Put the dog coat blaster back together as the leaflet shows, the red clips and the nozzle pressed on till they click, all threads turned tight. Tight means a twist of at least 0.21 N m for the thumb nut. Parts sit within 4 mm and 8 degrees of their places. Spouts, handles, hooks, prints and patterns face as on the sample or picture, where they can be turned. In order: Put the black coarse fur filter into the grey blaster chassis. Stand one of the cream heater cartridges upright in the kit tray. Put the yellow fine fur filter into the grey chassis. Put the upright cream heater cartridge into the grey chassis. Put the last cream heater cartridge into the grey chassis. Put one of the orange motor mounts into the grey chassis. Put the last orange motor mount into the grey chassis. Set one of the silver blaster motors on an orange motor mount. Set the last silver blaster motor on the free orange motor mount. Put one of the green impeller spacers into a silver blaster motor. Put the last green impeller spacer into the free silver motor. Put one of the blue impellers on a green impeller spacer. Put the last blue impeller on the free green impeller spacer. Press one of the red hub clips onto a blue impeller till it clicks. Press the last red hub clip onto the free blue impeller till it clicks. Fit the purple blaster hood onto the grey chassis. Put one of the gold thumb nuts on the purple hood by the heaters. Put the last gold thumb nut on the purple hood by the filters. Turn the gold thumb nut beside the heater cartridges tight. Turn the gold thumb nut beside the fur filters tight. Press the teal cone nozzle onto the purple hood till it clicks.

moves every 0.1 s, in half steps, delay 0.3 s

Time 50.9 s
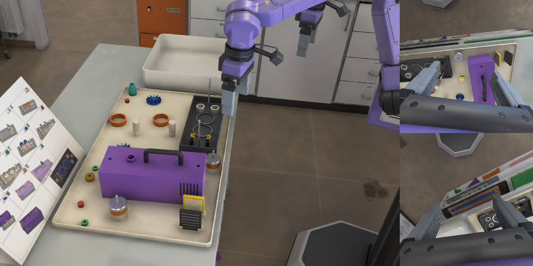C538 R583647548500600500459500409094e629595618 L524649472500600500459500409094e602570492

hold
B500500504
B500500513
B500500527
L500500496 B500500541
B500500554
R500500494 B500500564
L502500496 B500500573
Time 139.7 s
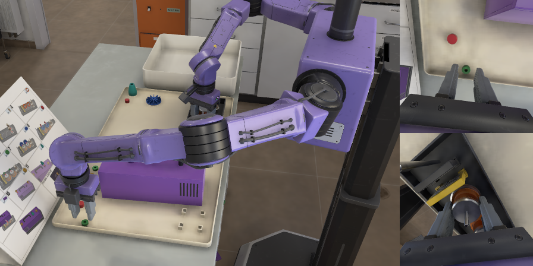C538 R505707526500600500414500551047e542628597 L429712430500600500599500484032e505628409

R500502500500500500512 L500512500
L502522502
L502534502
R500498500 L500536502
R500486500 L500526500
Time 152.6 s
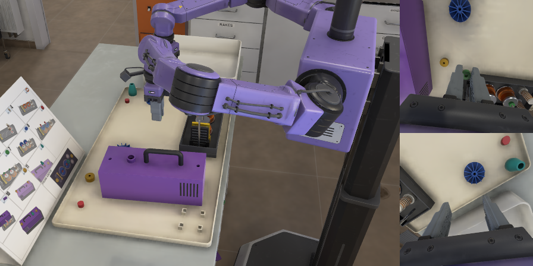C538 R470693579500600500414500551059e548623606 L476687510500600499517501599017e499613432

L607510560
L587516550
L561522533
L536520519
L516512508
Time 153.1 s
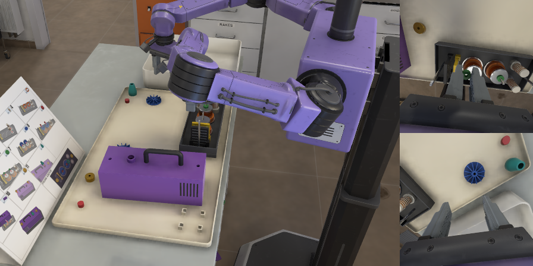C538 R470693579500600500414500551059e548623606 L499689523500600499517501599017e498612443

L506504502502500500500
hold
L500500500
hold
L500506500
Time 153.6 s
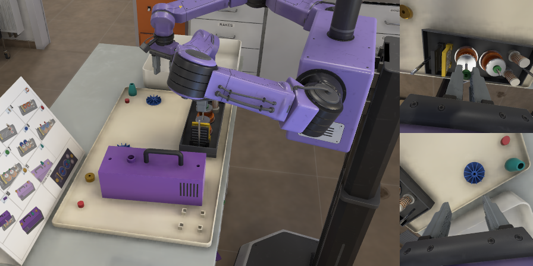C538 R470693579500600500414500551059e548623606 L504691526500600500517500599017e497613445

L500514500
L500522500
L500528500
L500532500
L500534500
L500534500
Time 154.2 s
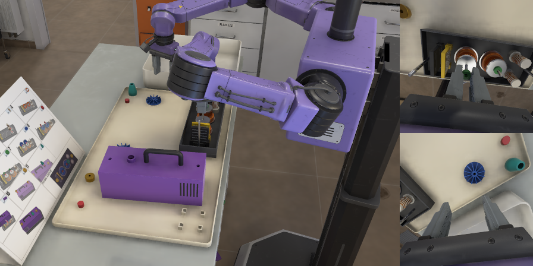C538 R470693579500600500414500551059e548623606 L504693526500600500517500599017e497614446

L500532500
L500526500
hold
hold
hold
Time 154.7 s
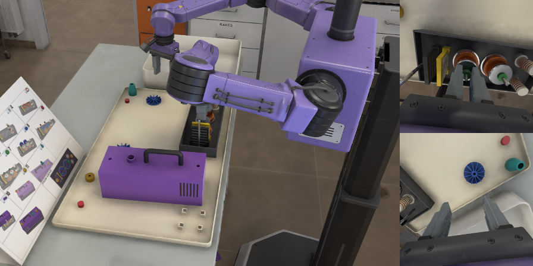C538 R470693579500600500414500551059e548623606 L504700526500600500517500599017e496618447

hold
L500504500500500500512
hold
hold
hold
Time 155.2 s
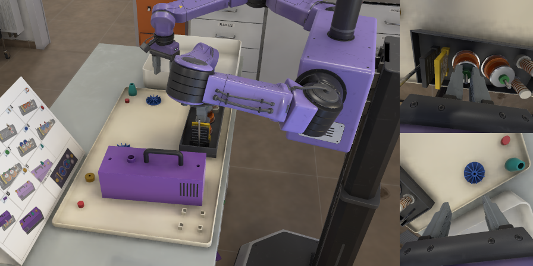C538 R470693579500600500414500551059e548623606 L504701526500600500517500599019e496618447

L500492500
L500478500
L500458500
L500442500
L496442498500502500500
L486458496500504500500
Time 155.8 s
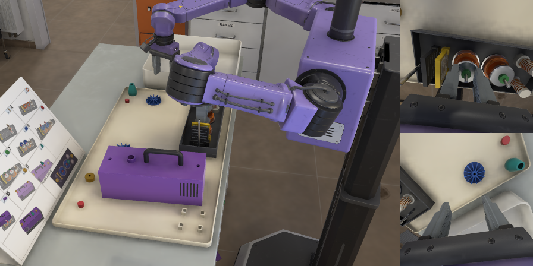C538 R470693579500600500414500551059e548623606 L504699526500600500517500599029e496617447

L466478487500514500500
L436492477500524500500
L409498466500536500540
L389500458500544500500
L379500454498548500500
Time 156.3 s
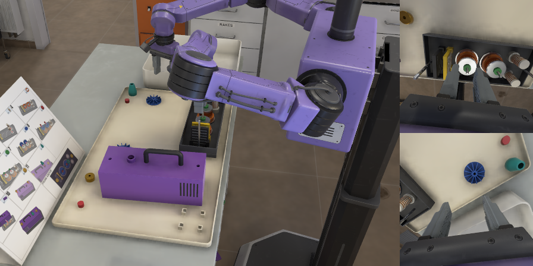C538 R470693579500600500414500551059e548623606 L499691524500600500523500597029e498613443

L375500452498550500500
L375504454500550500500
L375510454500552500500
L377526454500550502500
L379548454500550502500
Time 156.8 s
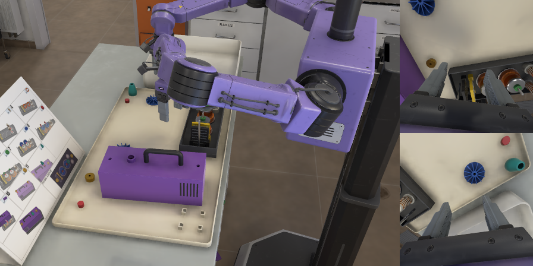C538 R470693579500600500414500551059e548623606 L475691515501600500554500584069e498614438

L389570458500546502500
L397586462500542502500
L417584468500534502500
L438566477500526502500
L466540487
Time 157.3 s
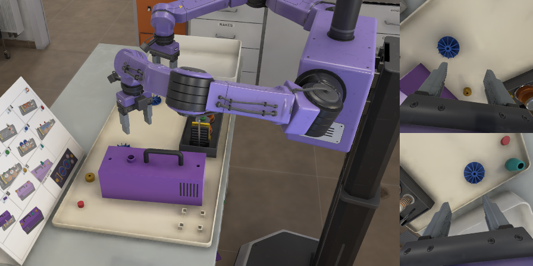C538 R470693579500600500414500551059e548623606 L450701506501600500580499561069e496622440

L484518496500508502500
hold
hold
hold
R492508496 L504514500500508500500
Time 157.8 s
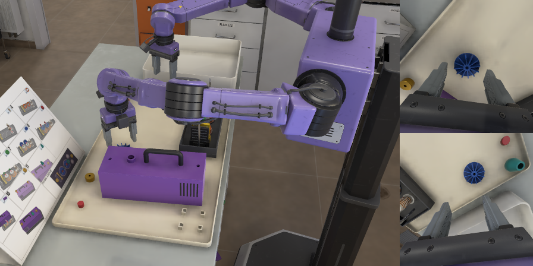C538 R470693579500600500414500551059e548623606 L442710502500600500586500551069e495628444

R480520492500500500510 L504528500500516500500
R462542483 L504544500500518500500
R448562479 L502546500
R446572477 L500534500
R456572481 L500518500500500500482
R472554489
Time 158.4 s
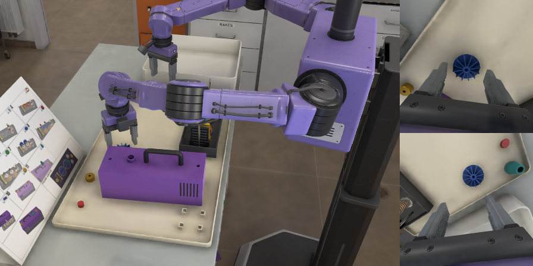C538 R466697578500600500414500551069e544627600 L442714503500600499590500544069e494631444

R488536496
R496518500
hold
hold
L500498500
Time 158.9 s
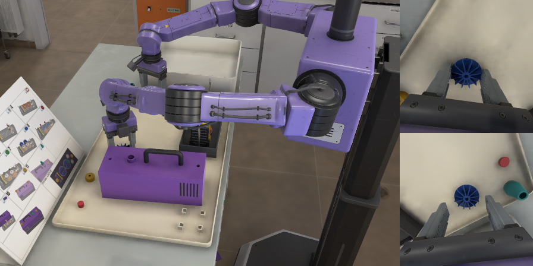C538 R459709575500600500414500551069e539635591 L442718503500600499590500543055e494632445

L502486500
L506472502
L522444508
L540424515
L560404521
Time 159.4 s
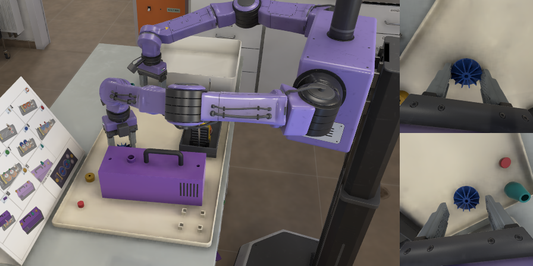C538 R459710575500600500414500551069e539636592 L442716503500600499590500543055e494631444

L576402525
L591408532
L603422538
L613444542
L621464544
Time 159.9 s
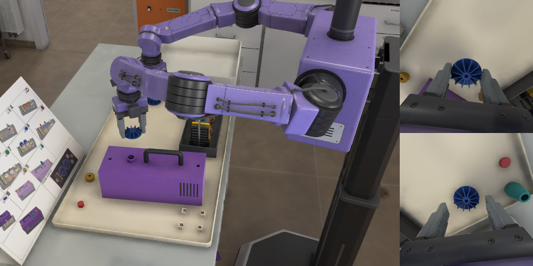C538 R459710575500600500414500551069e539636592 L454698507499600500590501543055e496619438

L625482544
L627492546
L627498546
L627500546
L615500542
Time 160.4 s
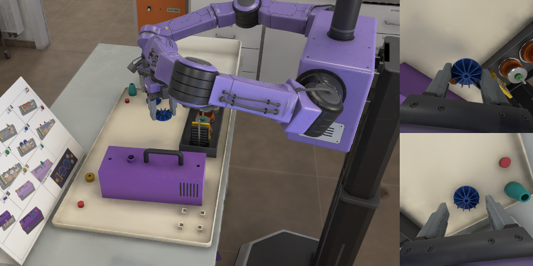C538 R459710575500600500414500551069e539636592 L479690516499600499590501543055e498612438

L599500536
L572502525
L546506517
L522504508
hold
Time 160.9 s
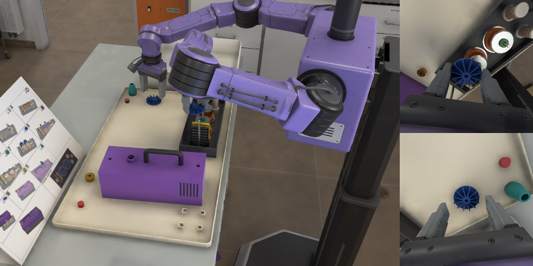C538 R459710575500600500414500551069e539636592 L502690525500600499590501543055e498611445

hold
hold
L500512500
L500522502
L500534502
L500536502
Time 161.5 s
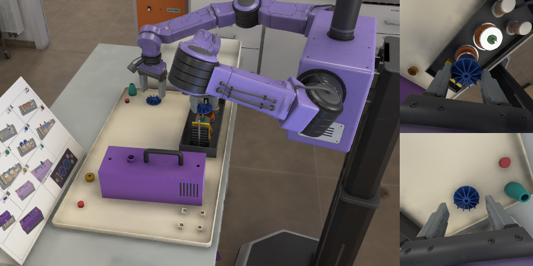C538 R459710575500600500414500551069e539636592 L505691526500600499590500543055e498611446

L500536500
L502532500
L500522500
hold
hold
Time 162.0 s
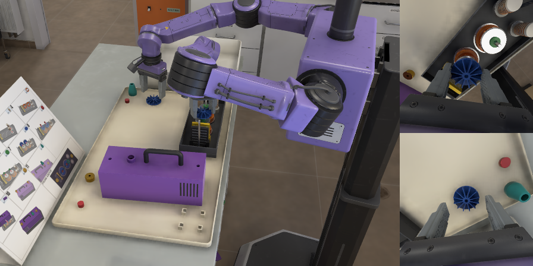C538 R459710575500600500414500551069e539636592 L505698526500600499590500543055e497615448

hold
hold
R500514500 L500502500500502500513
R500528502
R500542502
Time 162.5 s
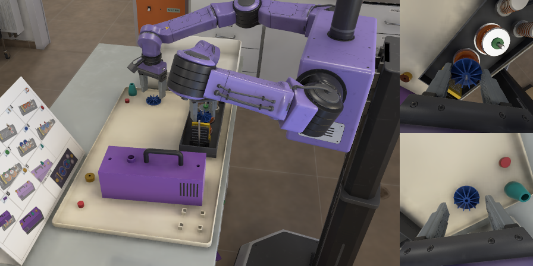C538 R459710575500600500414500551069e539636592 L505700526500600499590500543055e497615448

R500544500 L502498500
R500534500 L502486500
R500518498500500500482 L500470498
L496446496
L490432490
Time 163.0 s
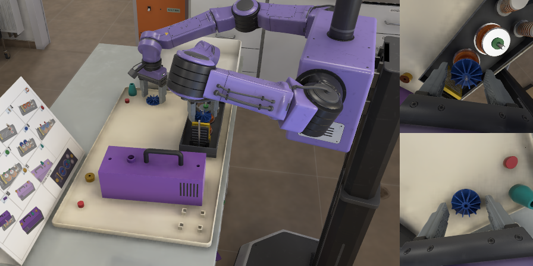C538 R459717575500600500414500551069e539640590 L505699526500600499590500543068e497615448

L476436476500504500500
L457452457500508500500
L433474435500512500500
R500498500 L416488416500514498463
R502486500 L406498406500516500500
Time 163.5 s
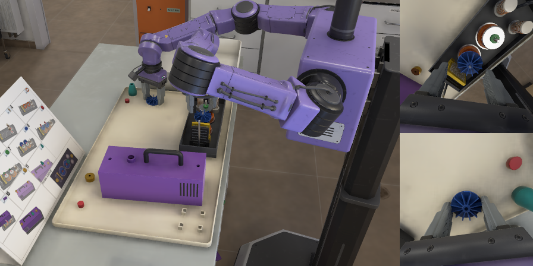C538 R459718575500600500414500551055e539640590 L502688523500600500591500541068e499609442

R506470496 L402500402500518500500
R520440486 L400500400500518500500
R538416475 L400500400498518500500
R559400463 L402500400498518500500
R575398451 L402500400498518502500
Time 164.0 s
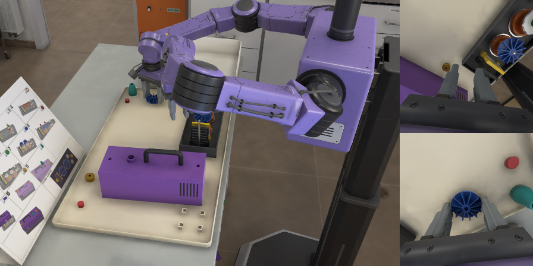C538 R460714574500600500414500551055e540637592 L482686504500600500595500530031e502610425

R589410442e543438557 L400498402500518502500
R599422434e543450551 L400500402500518502500
R607446428 L400500402500518500500
R613468424 L400500400498518500500
R617486422 L400500400498520500500
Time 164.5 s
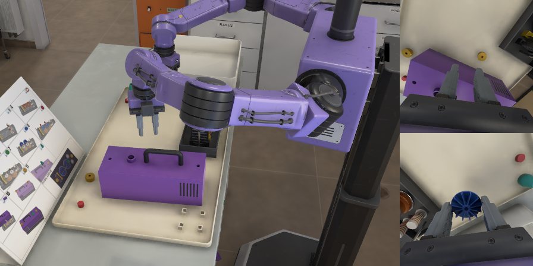C538 R475694564499600500414499551055e548623605 L461686483500600500599500517031e506612414

R617496424 L400500400498520502500
R605498430 L400500402500520502500
R589500442 L402500402500518502500
R561504459 L406500408500516502500
R538506475 L416504416498514502500
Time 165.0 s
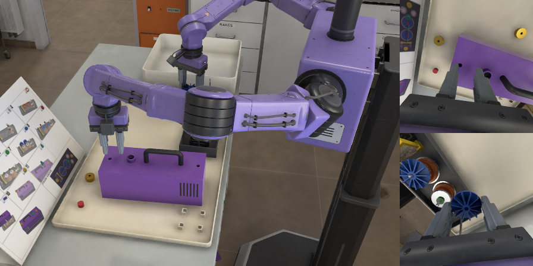C538 R499690549499600500414499551055e553619611 L440686462501600500600499503031e506615412

R518506488 L433514439498512502500
L453530459
L474560480500506500500
L490586492
L498602498
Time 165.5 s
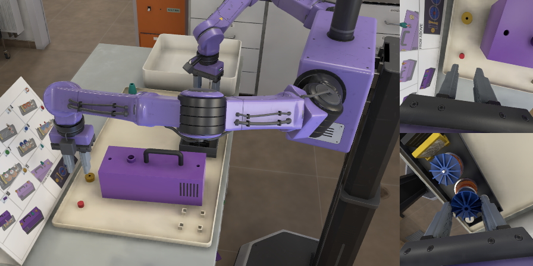C538 R507691543500600500414500551055e554619611 L424688446500600500600500493031e502619418

L500600502
L500578500
R500500500 L500552502
L500526500
hold
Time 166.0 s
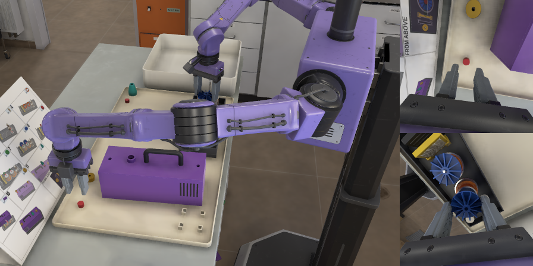C538 R507691543500600500414500551055e554619611 L423707444501600500600499492031e499628421

L500502500
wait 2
R502510502
R502522504
R502534504
R500538504
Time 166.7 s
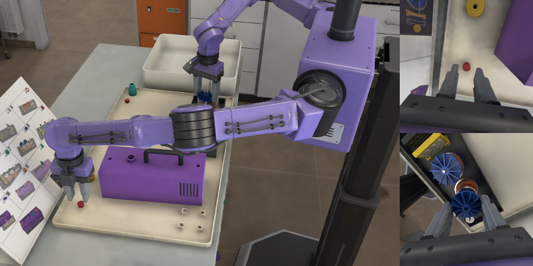C538 R507691543500600500414500551055e554619611 L423711444500600500600500492031e499630421

R500536502
R500530500
R502520500
hold
hold
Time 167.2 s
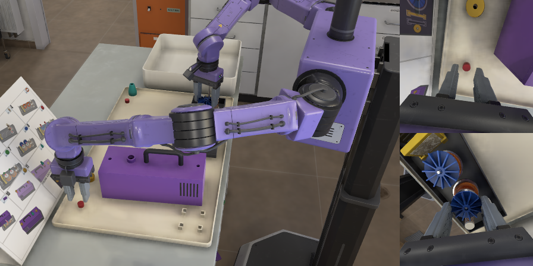C538 R507698544500600500414500551055e553622611 L423710444500600500600500492031e499630421

R500502500
hold
R500502500500500500512 L500502500
L500512500
L502526500
L502536500
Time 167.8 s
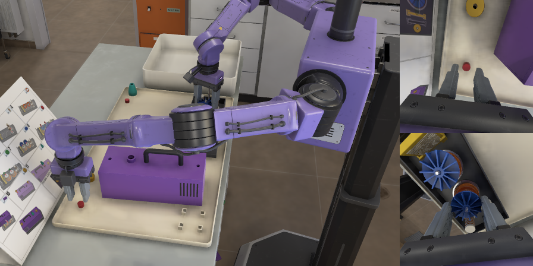C538 R507699544500600500414500551056e553623611 L423710444500600500600500492031e499630421

R500496500 L502538500
R500486500 L500528500
R498470502 L500514500500500500470
R498442508
R494418518
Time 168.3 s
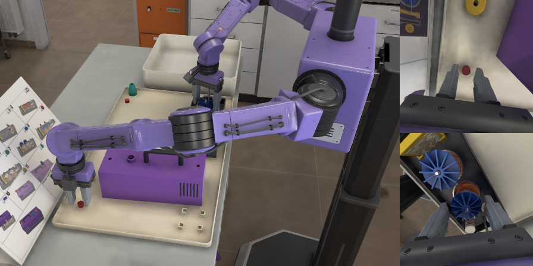C538 R507699544500600500414500551067e553623611 L423716444500600500600500492031e498633422

R485408542
R475416568
R464440595
R458464613 L500498502
R458486617 L500486502
